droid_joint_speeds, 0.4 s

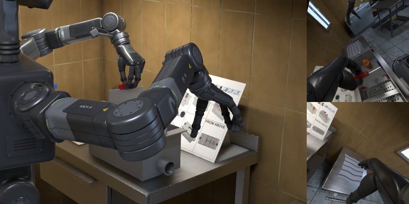R joints 123 77 -102 120 80 -76 44, 428 -334 274, 0 0 -100, 100 0 0, 96, tips 15 -12 123, 21 106 124, 4 106 125, -13 107 122, -28 104 102. L joints 99 55 -80 99 117 -75 -28, 439 179 270, -6 0 -100, -26 96 2, 7, tips 14 -34 125, 24 -54 125, 6 -56 125, -10 -43 56, -22 -42 51. Torso joints 321. Base. Camera -317 -1337 723, 47 83 -29, 87 -49 1

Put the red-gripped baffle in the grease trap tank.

[0.00, 0.00, 0.00, 0.00, 0.00, 0.00, 0.00, 0.00, 0.000, 0.000, 0.000, 0.000, 0.000, 0.000, 0.000, 0.000, 0.000, 0.000, 0.000, 0.000, 0.000, 0.000, 0.000, 0.00, 0.04, -0.07, 0.10, -0.05, 0.10, 0.00, 1.00, 0.000, 0.000, 0.000, 0.000, 0.000, 0.000, 0.000, 0.000, 0.000, 0.000, 0.000, 0.000, 0.000, 0.000, 0.000, 0.002, 0.000, 0.000, 0.000]
